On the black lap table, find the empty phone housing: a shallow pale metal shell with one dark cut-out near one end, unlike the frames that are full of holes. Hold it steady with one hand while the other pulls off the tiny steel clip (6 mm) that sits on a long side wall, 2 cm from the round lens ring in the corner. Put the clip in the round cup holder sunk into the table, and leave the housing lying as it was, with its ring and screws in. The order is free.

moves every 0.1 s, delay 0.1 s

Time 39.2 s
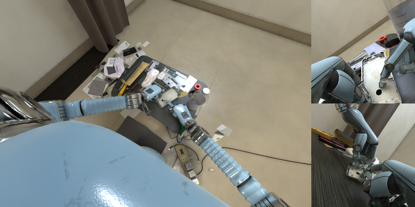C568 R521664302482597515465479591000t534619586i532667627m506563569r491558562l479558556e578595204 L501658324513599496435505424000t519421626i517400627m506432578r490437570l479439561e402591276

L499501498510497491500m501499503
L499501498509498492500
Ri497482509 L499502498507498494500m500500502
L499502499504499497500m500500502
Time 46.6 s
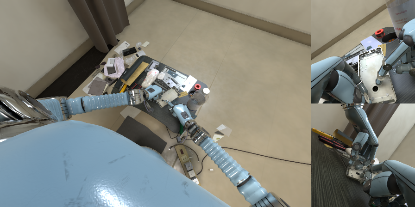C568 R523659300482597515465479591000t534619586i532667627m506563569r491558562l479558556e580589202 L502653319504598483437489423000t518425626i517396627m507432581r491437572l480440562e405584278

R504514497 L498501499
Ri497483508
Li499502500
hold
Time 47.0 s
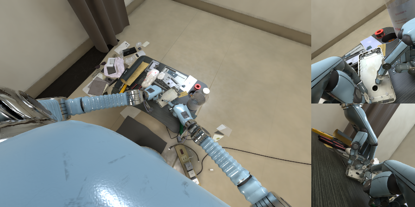C568 R523659300482597515465479591000t534619586i532666627m506563569r491558562l479558556e580589202 L501653319504598483437489423000t518425626i517395628m507432581r491437572l480440562e405584277

Li499503500
hold
Ri496483509 Li500504499
hold
R504513497 L498503500i500504499
L498503499i500504499
L497503499i500505499
Ri495483509 L497503499
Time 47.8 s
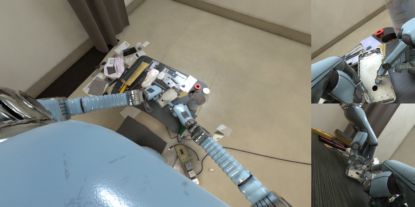C568 R523659300482597515465479591000t534619586i533667627m506563569r491558562l479558556e580589202 L501653319504598483437489423000t518425626i516395627m507432581r491437572l480440562e405584277

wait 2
Li500506499
L497502499
hold
Ri495482508
L498502499i500506499
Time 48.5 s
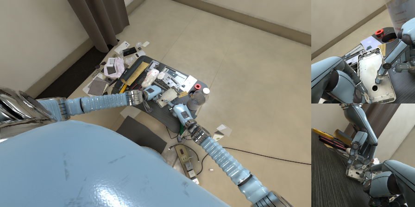C568 R523659300482597515464480591000t534619586i532667627m506563569r491558562l479558556e580589203 L501653319504598483437489423000t518425626i516396627m507432581r491437572l480440562e404584277

hold
hold
Ri495482509 L498501499
hold
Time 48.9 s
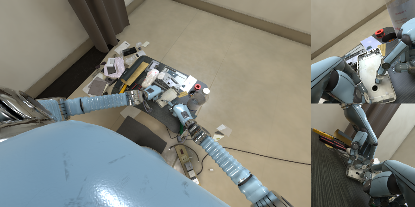C568 R523659300482597515464480591000t534619586i532667627m506563569r491558562l479558556e581589203 L501653319504598483437489423000t518425626i516396627m507432581r491437572l480440562e404584277

Li501507499
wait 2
L498501499
L498500499
Ri494482510
L498501499i501508498
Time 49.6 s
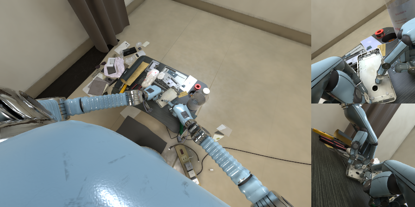C568 R523659300482597514464480591000t534619586i532667627m506563569r491558562l479558556e581589203 L501653318504598483437489423000t518425626i517396628m507432581r491437572l480440562e404584277

hold
hold
hold
R506513498i494482509 L498500498
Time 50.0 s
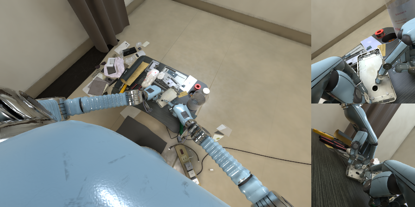C568 R523658300482597515464479591000t534619586i532667627m506563569r491558562l479558556e581588203 L501653318504598483437489423000t518425626i517396628m507432581r491437572l480440562e404584277

hold
hold
hold
Li501509498
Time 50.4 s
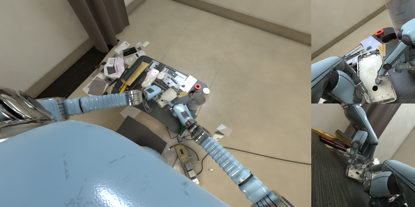C568 R523658300481597515464479591000t534619586i532667627m506563569r491558562l479558556e581588203 L501652318504598483437489423000t518425626i517396628m507432581r491437572l480440562e404584277

R506514498i494482508
R506515498 L498500498
Ri494482508
R506515497 Li501509497
Ri494481509 L498501499
hold
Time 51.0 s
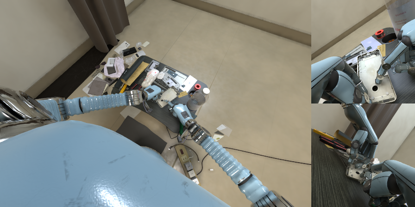C568 R523659300481597515463479591000t534619586i532667626m506563569r491558562l479558556e581589203 L501652318504598483437489423000t518425626i516396628m507432581r491437572l480440562e404584277

hold
L498501499i501510497
Ri494480510 L499502499
L500503500
R505513497i493480510 L500502500
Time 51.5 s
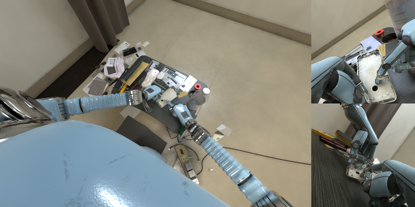C568 R523659300481597515464479591000t534619586i532667626m506563569r491558562l479558556e580589203 L501652318504598483437489423000t518425626i517397627m507432581r491437572l480440562e404584277

R503509496 L501501500
R501504494 L501501501i501508498
R501500494
R500498496i496483508
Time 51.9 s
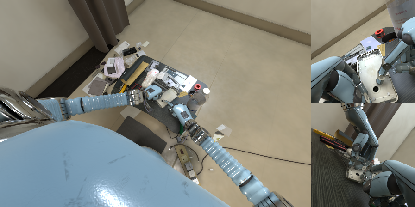C568 R521663301483598514464481591000t534619586i529663629m506563569r491558562l479558556e579594204 L499659321504598482437489423000t518425627i517401626m507432581r491437572l480440562e403590279

R499500502i498486507 Li499501501
R499502508i499487506 Li499496502m500499500
R500505509i500494502 Li499494502m499499500
R501508506i501499500 L501500500i500496501
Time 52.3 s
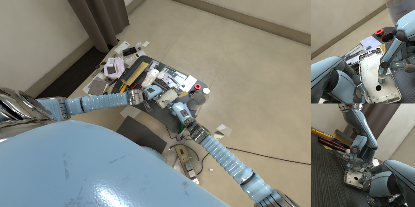C568 R520661303484598512464483592000t534619586i528653635m506563569r491558562l479558556e581593206 L499659321504598483437489423000t518425627i517400627m507432581r491437572l480440562e403590279

R502512503i501501499 Li500497501
R503515502i501500500 Li500499500
R503516501i501500500
R504517500
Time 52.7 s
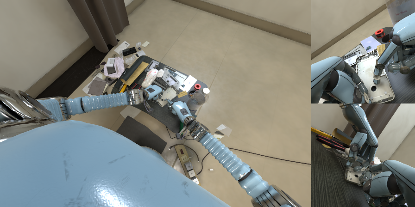C568 R522657303483598513464482592000t534619586i531660631m506563569r491558562l479558556e582588206 L501653319504598483437489423000t517425626i517396628m506431581r491437572l480440562e405584277

R504516500i500498502
R503515499i499497502
hold
R502512499i497493504
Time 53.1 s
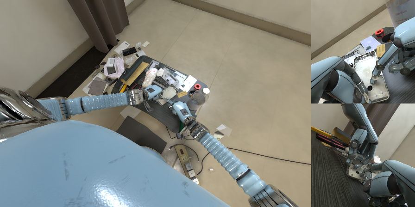C568 R523659303482597514464481591000t534619586i533669626m506563569r491558562l479558556e580589207 L501653319504598483437489423000t517425626i517396628m506431581r491437572l480440562e405584278

hold
Ri496491506
Ri496490507
R502509499i496489507 L500500500500500501500
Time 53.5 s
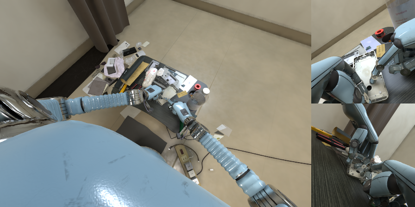C568 R523660303482597514465481591000t534619586i533671625m506563569r491558562l479558556e580589206 L501653319504598482437489423000t517425626i517396628m506431581r491437572l480440562e405584278

R501505498 L501498500500500504500
R500500498i496489507 L503496501499500506500
R499496498i496488507 L502496503
R499493498i497489506 L500496506500500502500
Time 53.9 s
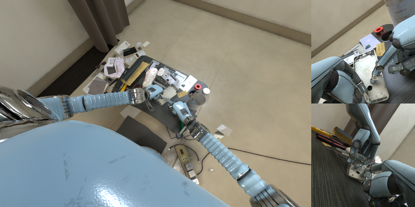C568 R521664305484598512465483592000t534619586i531667627m506563569r491558562l479558556e579594209 L500657321498598482438484423000t517425626i517396628m506431581r491437572l480440562e405590281

R499492498 L499497508500499501500
R500491498i500493503 L499499508500498500500
R500493500i501500500 L499501506e500498504
R499496503i502507496 L499502503i499501500m501500500
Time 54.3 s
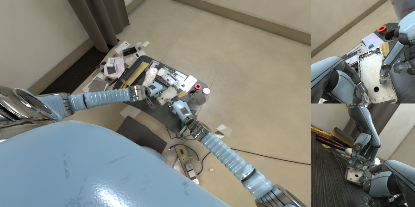C568 R520660304485598510465485592000t534619586i529657633m506563569r491558562l479558556e582592209 L499656324498598482440484422000t517425626i517396628m506431581r491437572l480440562e405590283

R498499508i502509495
R497501511i502507496
R498503510
R499504507
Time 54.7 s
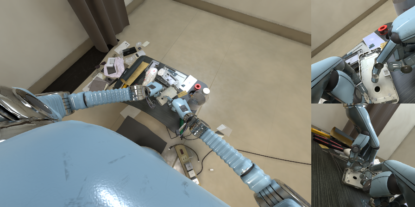C568 R520660308485598509465486592000t534619586i531666628m506563569r491558562l479558556e582592213 L499657325498598482440484422000t517425626i517396628m507431581r491437572l480440562e405589284

R500505505
R500506502 L500500500
R501507500
R502508499
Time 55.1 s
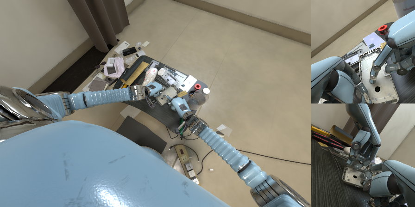C568 R520662310485598509465486592000t534619586i532667627m506563569r491558562l479558556e580593215 L499657325498598482440484422000t517425626i517396628m507431581r491437572l480440562e405589284

R503510499
R503513499
R503514499
R503513498i498494504
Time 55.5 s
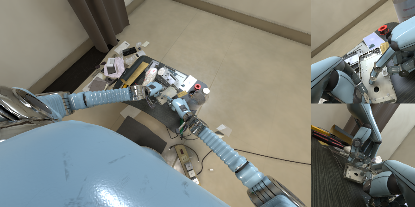C568 R522659308484598512465483592000t534619586i534672623m506563569r491558562l479558556e580588212 L501651323498598482440484422000t517425626i517396628m507431581r491437572l480440562e407583282

hold
R502510498i497492505
Ri496491506 Li501500500
Ri496487508
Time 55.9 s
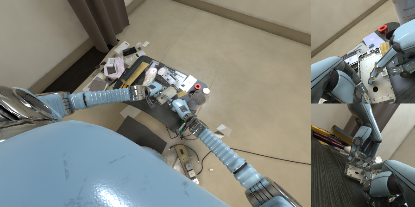C568 R522660308483598513464481592000t534619586i534675621m506563569r491558562l479558556e579589211 L501651323498598482440484422000t517425626i517396628m507431581r491437572l480440562e407583282

Ri495485509
Ri495484510 Li499501500
Ri495484510
Ri496484510
Ri496486509 L500499500
